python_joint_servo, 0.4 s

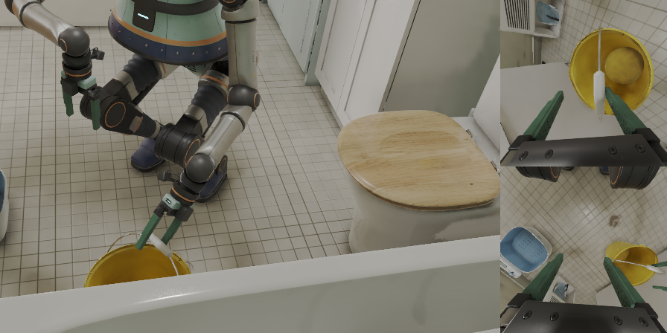R joints 67 8 -78 88 -113 97 -104, 411 16 556, 0 0 -100, 0 100 0, 80. L joints 9 18 6 78 35 -54 62, 533 338 395, 61 -16 -78, -76 16 -63, 80. Torso joints 43. Camera 1255 916 1527, -67 -32 -67, -52 85 11
right.servo_j([1.172, 0.144, -1.367, 1.531, -1.974, 1.688, -1.819])
right.gripper.move(0.080)
left.servo_j([0.158, 0.307, 0.105, 1.358, 0.606, -0.944, 1.084])
left.gripper.move(0.080)
torso.move(0.043)

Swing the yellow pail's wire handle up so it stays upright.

left.servo_j([0.521, 0.269, -0.026, 1.000, 0.432, -1.122, 1.179])
